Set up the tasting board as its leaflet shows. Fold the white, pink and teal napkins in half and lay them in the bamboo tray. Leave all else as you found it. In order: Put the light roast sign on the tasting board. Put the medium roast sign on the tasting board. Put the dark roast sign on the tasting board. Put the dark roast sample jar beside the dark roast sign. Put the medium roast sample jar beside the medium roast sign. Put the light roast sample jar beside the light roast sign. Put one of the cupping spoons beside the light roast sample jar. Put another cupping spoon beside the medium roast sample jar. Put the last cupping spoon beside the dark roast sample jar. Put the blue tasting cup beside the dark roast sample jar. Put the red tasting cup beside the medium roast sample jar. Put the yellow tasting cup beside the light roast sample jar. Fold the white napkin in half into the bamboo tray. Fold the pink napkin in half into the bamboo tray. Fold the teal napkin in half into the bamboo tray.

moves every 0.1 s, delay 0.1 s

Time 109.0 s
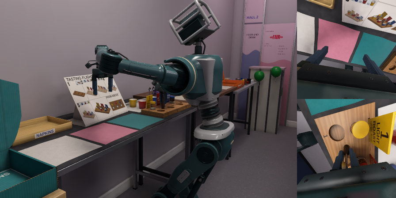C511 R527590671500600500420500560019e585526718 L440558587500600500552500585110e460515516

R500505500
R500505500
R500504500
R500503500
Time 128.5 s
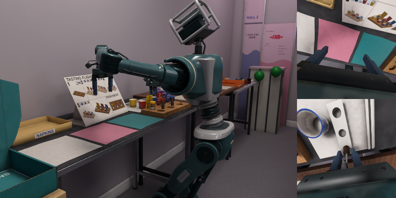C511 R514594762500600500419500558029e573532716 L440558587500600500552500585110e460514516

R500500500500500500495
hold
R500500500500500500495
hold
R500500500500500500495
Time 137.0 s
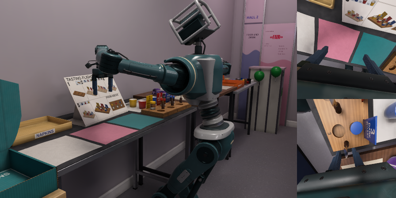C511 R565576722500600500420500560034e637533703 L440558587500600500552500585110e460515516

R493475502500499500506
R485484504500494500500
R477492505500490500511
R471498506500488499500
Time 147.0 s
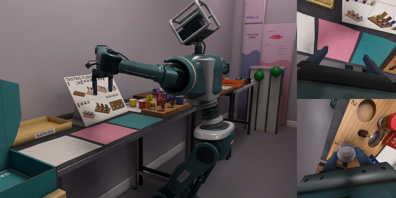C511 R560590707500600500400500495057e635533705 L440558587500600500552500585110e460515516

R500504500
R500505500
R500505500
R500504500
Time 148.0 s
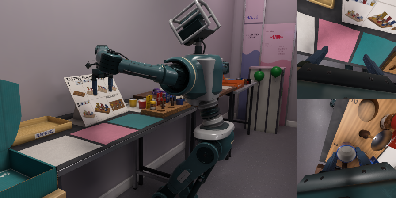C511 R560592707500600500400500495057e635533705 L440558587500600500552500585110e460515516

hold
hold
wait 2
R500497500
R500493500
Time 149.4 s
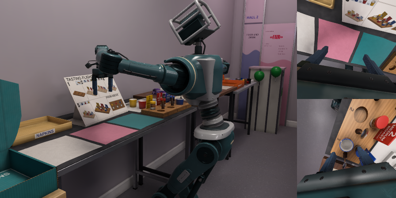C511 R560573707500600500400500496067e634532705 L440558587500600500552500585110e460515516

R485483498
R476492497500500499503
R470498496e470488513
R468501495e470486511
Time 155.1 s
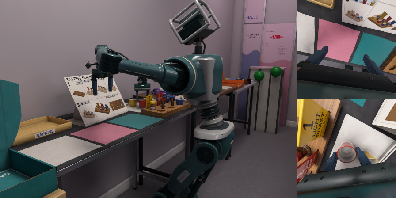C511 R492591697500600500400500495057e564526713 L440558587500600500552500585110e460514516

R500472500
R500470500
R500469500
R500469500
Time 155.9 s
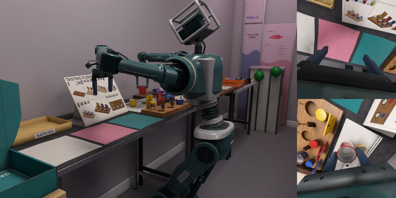C511 R492566697500600500400500495057e565516712 L440558587500600500552500585110e460514516

R517487495e515492503
R524494493
R528498493
R530500492
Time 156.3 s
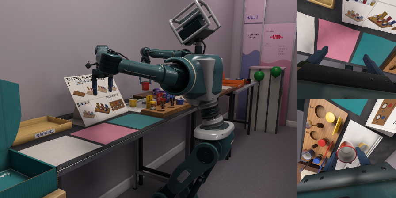C511 R499560695500600500400500495057e571513713 L440558587500600500552500585110e460515516

R530500491
R530500491
R529500492
R529500492
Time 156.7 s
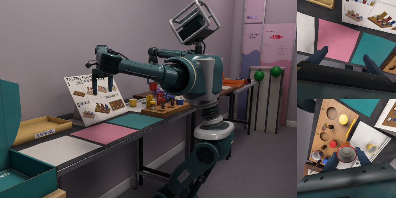C511 R512560691500600500400500495057e582514716 L440558587500600500552500585110e460515516

R530499491
R530499491e525501501
R530500492
R529500492
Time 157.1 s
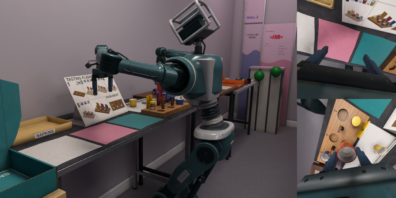C511 R525560687500600500400500495057e593516717 L440558587500600500552500585110e460515516

R528500492
R526504492500500500500
R521509494
R513517496
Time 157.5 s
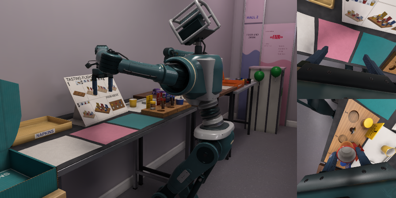C511 R537561683499600500400499495057e604518716 L440558587500600500552500585110e460515516

R506524498
R502528500
R500530500
R500529500
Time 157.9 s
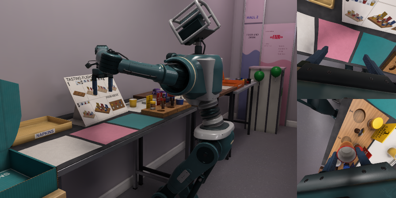C511 R541570682500600500400500495057e607523716 L440558587500600500552500585110e460515516

R500528500
R500524500e500502500
R500519500e499502500
R500512500e499504500
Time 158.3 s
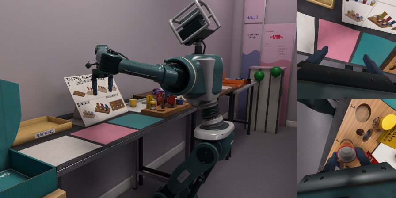C511 R541583682500600500400500495057e608526716 L440558587500600500552500585110e460515516

R500508499e499501500
hold
R500500500
hold
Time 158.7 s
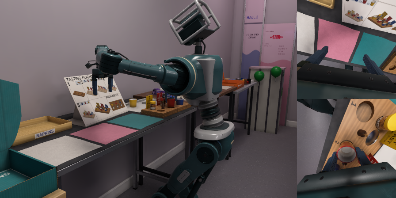C511 R541587682500600500400500495057e607526716 L440559587500600500552500585110e460515516

hold
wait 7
R500501499
R500502499
R500503499
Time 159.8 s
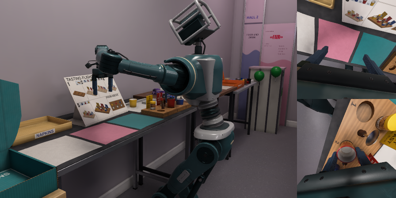C511 R541587682500600500400500495057e607526716 L440558587500600500552500585110e460515516

R500503500
R500504500
R500504500
R500503500
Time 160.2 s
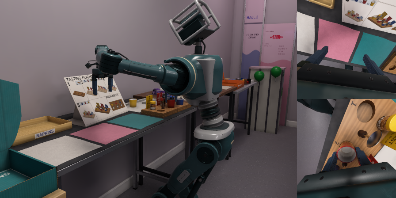C511 R541589681500600500400500495057e607527716 L440558587500600500552500585110e460515516

hold
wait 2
R501501500
R500502500
R500504500
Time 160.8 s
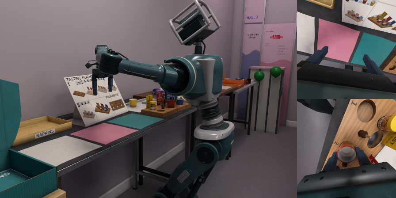C511 R541589682500600500400500495057e607527717 L440558587500600500552500585110e460515516

R500505500
R500505500
R500504500
R500503500
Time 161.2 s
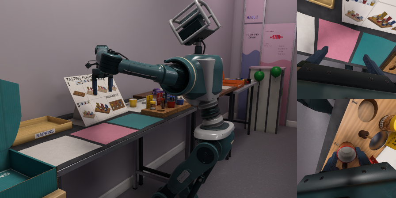C511 R541591682500600500400500495057e607528717 L440558587500600500552500585110e460515516

R500503500
hold
hold
R500501500500500500510
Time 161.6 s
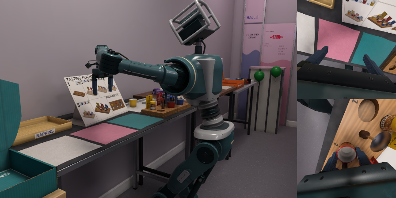C511 R541592682500600500400500495057e607528717 L440558587500600500552500585110e460515516

hold
hold
hold
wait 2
R500497500
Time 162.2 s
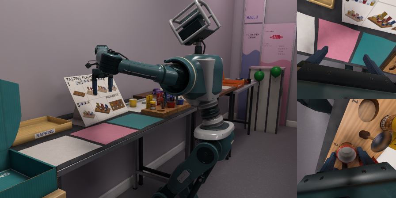C511 R541593682500600500400500495067e607528717 L440558587500600500552500585110e460515516

R500493500
R500487500
R500482500
R500476500
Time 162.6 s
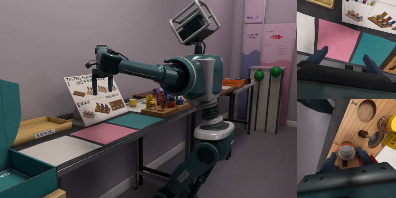C511 R541588682500600500400500495067e607527717 L440558587500600500552500585110e460515516

R500472500
R500469500
R499468501
R498470501
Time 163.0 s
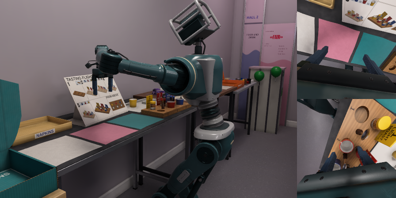C511 R541576682499600500400499495067e608524716 L440558587500600500552500585110e460515516

R495473502
R488481505
R480490508500500500503
R473496511e478491501
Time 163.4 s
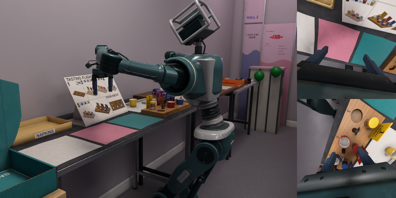C511 R537566683500600500400500495067e605521716 L440558587500600500552500585110e460515516

R470500512e477491501
R470501513
R470502513
R470502513
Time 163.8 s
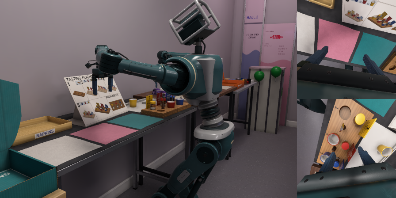C511 R525565689500600500400500495070e595518717 L440558587500600500552500585110e460515516

R470501513
R470501513
R470501512500500500503
R470501512
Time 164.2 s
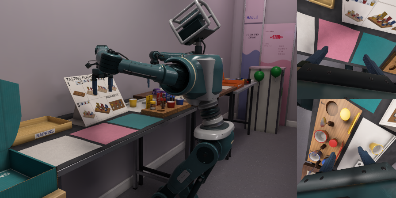C511 R511566695500600500400500495070e584517717 L440558587500600500552500585110e460515516

R469501513e477496495
R469501513
R470501513
R470502513
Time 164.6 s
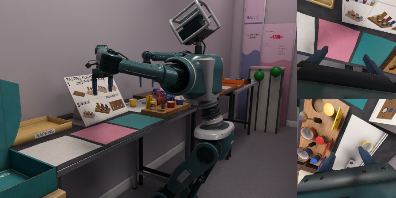C511 R498566701500600499400500495073e573516715 L440558587500600500552500585110e460514516

R470501513
R470501512
R470501512501501501503
R471503512
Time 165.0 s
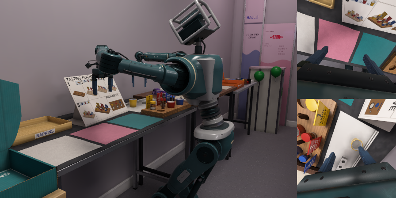C511 R485567706500600499400500495073e561517711 L440558587500600500552500585110e460515516

R475507511
R483515508
R490522505
R495528502
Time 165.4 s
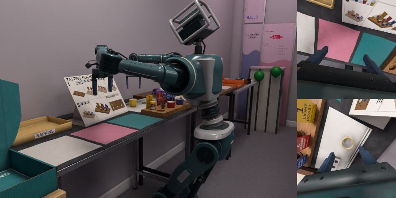C511 R476572710500600500400500496076e551519706 L440558587500600500552500585110e460515516

R499531500
R500533499
R500531500
R500526500
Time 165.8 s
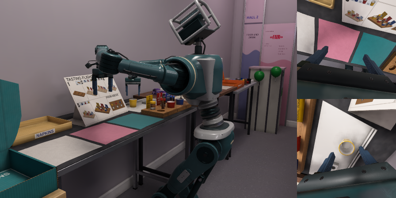C511 R475585711500600500400500496076e550525706 L440558587500600500552500585110e460515516

R500521500
R500514500
R500508500
R500503500
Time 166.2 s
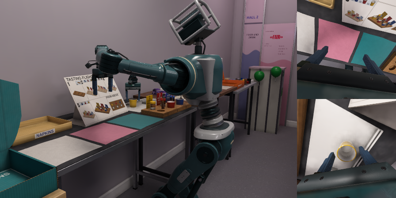C511 R475593711500600500400500496076e550529706 L440558587500600500552500585110e460515516

hold
hold
R500500500499500500497
Re500496500 Le500500500
R500500500500500500497
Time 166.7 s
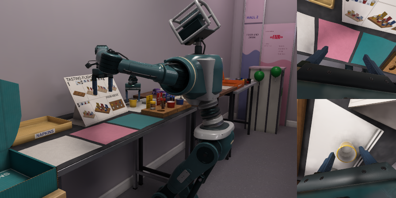C511 R475594711500600500400500496073e549530706 L440558587500600500552500585110e460515516

hold
R500500500500500500497
hold
R500500500500500500497
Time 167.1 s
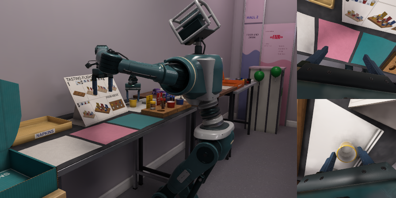C511 R475594711500600500400500496067e549529706 L440558587500600500552500585110e460515516

hold
R500500500500500500497
hold
R500500500500500500497
